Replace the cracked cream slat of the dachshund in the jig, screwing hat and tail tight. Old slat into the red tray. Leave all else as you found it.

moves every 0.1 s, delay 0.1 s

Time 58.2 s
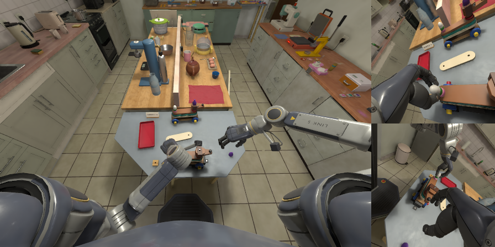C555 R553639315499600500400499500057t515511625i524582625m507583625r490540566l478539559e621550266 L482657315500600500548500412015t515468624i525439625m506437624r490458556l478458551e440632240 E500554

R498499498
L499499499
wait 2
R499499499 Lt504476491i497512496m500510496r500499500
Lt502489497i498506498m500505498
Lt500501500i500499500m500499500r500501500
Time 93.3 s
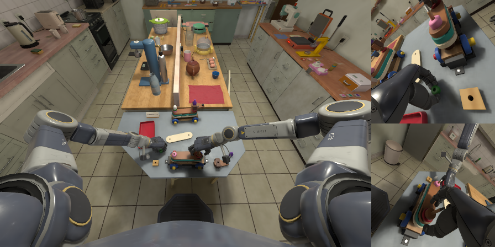C555 R517663315495600500400495507050t515514624i524579626m506579626r490540566l479539559e602564296 L457693332500600500407500464018t515472624i523438625m506439625r490457556l478459551e399577300 E500554

Rt500504500i500495500m500495500 Lt500502500i500497500m500497500
Rt500504500i500495500m500495500 Lt500503500i500496500m500496500
Rt500504500i500494500m500495500 Lt500508500i500492500m500489500r500501502l500501502
Rt500504500i500494500m500495500 Lt500510500i500493500r500501504l500501503
Rt500504500i500494500m500495500 Lt500509500i500495500r500503505l501503504
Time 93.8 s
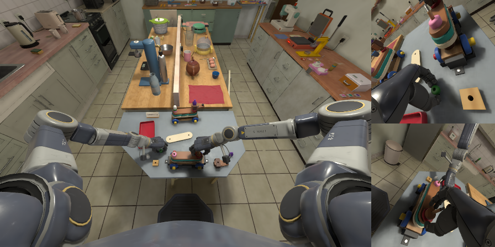C555 R517663315495600500400495507037t515520624i524571626m506572626r490540566l479539559e602564295 L457693332500600500407500463035t515479624i523430625m506429625r490458558l478459553e399577300 E500554

Rt500504500i500494500m500495500 L500496499t500506500r500501506l501501505
Rt500504500i500494500m500495500 L500491499t500499500i500499500
Rt500505500i500494500m500494500 L500481499t500497500r500500504l500500503
Rt500505500i500494500m500494500 L500471499t500496500
Rt500501500i500499500m500494500 L502461498r500500502l500500502
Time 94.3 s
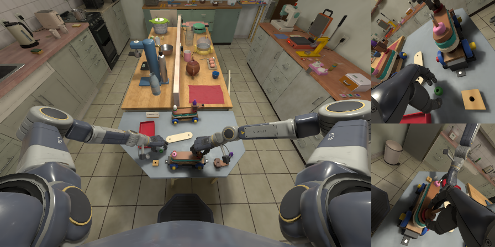C555 R517663314495600500400495507024t515525625i524563626m506565626r490540566l479539559e602564295 L457685332500600500407500463039t515481624i523427625m506427625r490460565l478461558e398570300 E500554

Rt500505499i499497499m500498499 L505453496500501500500
R500500499t501511497i499495498m500496497r500501498l500501498 L510450493
Rt501514497i499493498m500495497r500500497l501500497 L516450489
R500496499t501513497l501500497 L523456484
R500491499t501514497i499492498m500493498r500500497l501500497 L531465478
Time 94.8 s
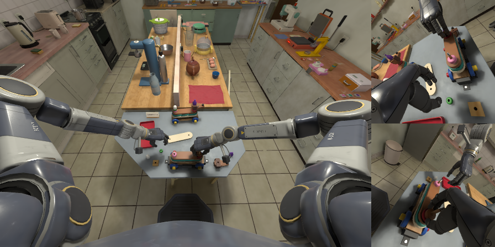C555 R517662315495600500400495507022t515526624i524562626m506564625r490540563l479539557e602564296 L464659328500600500407500464038t515480624i523427625m506427625r490460566l478461559e398546301 E500554

R500485499r500500497 L537475474
R500480499l500500498 L540484472
R500478499t502515496r500500497l500500498 L533497476
R500478499l500500498 L522511484
R500478499m499493497r500501497l500501498 L511521492
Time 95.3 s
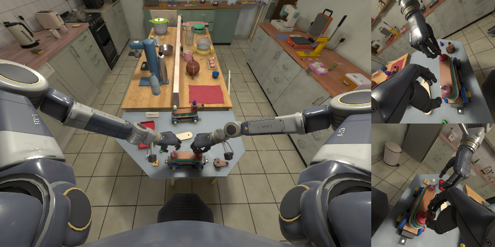C555 R517652315495600500400495507022t515526624i525562626m507564626r490540559l479539553e603555296 L482654316500600500407500464038t515480624i523427625m506427625r490460566l478461559e404546305 E500554

R499478499t502515496i498492497m499492497e503485496 L503525497
R505481504e508493491 L499523499
R514487512r499501499l500501499e512502487 L499517499
R525497521500500499500e516511484 L500510499
R532508528e515523485
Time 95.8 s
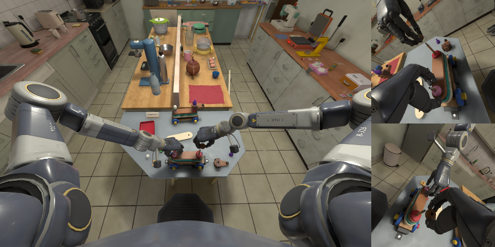C555 R523644320496600500400496507022t515526624i524562625m506563626r490541557l478541552e608552290 L483665315500600500407500464038t515480624i523427625m506427625r490460566l478461559e403559306 E500554

R535518531500500499500r500502499l500501499
R533526529 L500500499
R527534524500500499500
R520542518
R513547512500500498500
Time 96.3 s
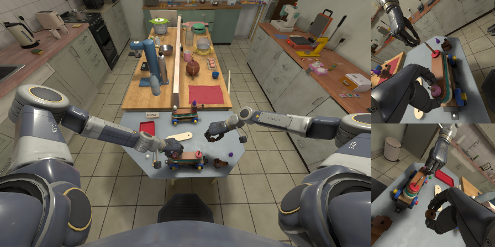C555 R539661334496600500400496507022t515526624i524562625m506563626r490543556l478542551e609570286 L482666315500600500407500464038t515480624i523427625m506427625r490460566l478461559e403560305 E500554

R509549507
R505549504
R502547502501500499500
R500539500
R500530499
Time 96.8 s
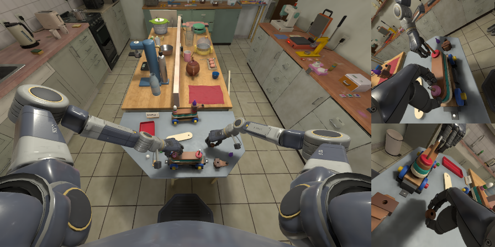C555 R542687337498600499400498507022t515526624i524562625m506563626r490543556l478542551e601589287 L483666315500600500407500464038t515480624i523427625m506427625r490460566l478461559e403560305 E500554

R500520499
R500512499
R500506499
hold
hold
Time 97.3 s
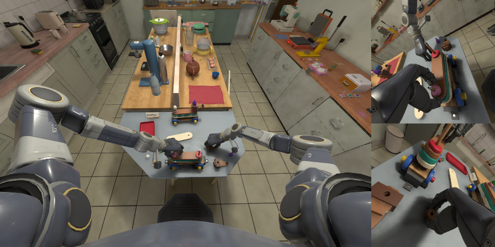C555 R542694337499600500400499507022t515526624i524562625m506563625r490543556l478542551e598594287 L483666315500600500407500464038t515480624i523427625m506427625r490460566l478461559e403560306 E500554

Rt501511498i499494499m500495498 L500500500500499500500t500496500i500504500m500505500
Rt500503500i500498500m500499500
Rt500499500i500501500m500501500 Lt500496500i500504500m500505500
R500500499t500498500i500502500m500502500 Lt500496500i500504500m500505500
R500495499t500497500i500504500m500503500 L500499499500501500500t500496500i500504500m500505500
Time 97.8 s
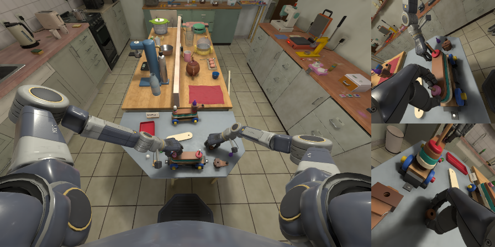C555 R542693337499600500400499507025t515524625i524564626m506565626r490543556l478542551e598594287 L483666315500600500407500463028t515475624i523432625m506433625r490460566l478461559e403560305 E500554

R500488499t500495500i500505500m500505500 Lt500496500i500504500m500505500
R501476499t500489500i500514500m500513500r500499502l500499501 Lt500496500i500504500m501505500
R500466499t500492500r500498506l501498505 Lt500501500i500505500m501505500
R498456497500500501500r500498505l500498504 Lt500498500i500501500m500501500
R496450496500500502500t500499500r500497504l501499506e518469497 L499499499t501491498i500502499m499503498r500500499l501500499
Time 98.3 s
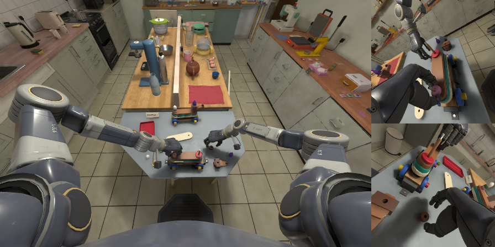C555 R541679337498600500400498507048t515515625i524578626m506578626r490541561l478540554e604583287 L483666315500600500407500464022t515475625i524437626m507438626r490460566l478461559e403559305 E500554

R493447493500500502500r500498503e516468497 L499495499t501484496i499503498m499504497r500500497l501500497
R489448489500500502500m501500500r500499503l501500504 L500489499t501484496i499506498m500506497
R483452483500500502500l500500502 L500483498i499507498m500508497r500500497l501500497
R476459477500500503500r500500502 L500480499r500500497l501500498
R469468471r500501501 L500478499l500500498
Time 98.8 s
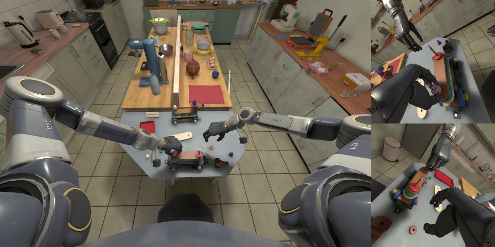C555 R534652330494600501400494507049t514514625i524578626m507579626r490539564l478539559e611563285 L482658315500600500407500464019t516471624i524437625m506438625r490460562l479461556e403552306 E500554

R465477467500500502500r500501501 L499479500m500507497r500500497l500500498
R465486467500500502500r500501501 L498484510500503500500
R468495470500500502500 L497491522500506500500r500499497l500499498
R479509481 L496503535500507500500
R492521492 L495516542500507500500
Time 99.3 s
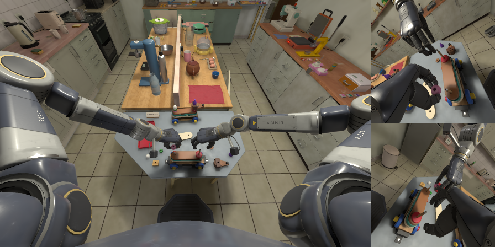C555 R517647315492600501401491507049t515514625i524579626m507579626r490540566l478539559e607554292 L482652325500600500404500471019t516471624i524437625m506438625r491459558l479460553e411540308 E500554

R499527498500500501500 L496530537500508500500r499499498l500499498e518524514
R500527499 L497540528500509500500e512538512
R500527499 L497546518500508500500e509547509
R500526498500500500500 L497548511501508500500
R499520498 L498547505501507500500e504553499
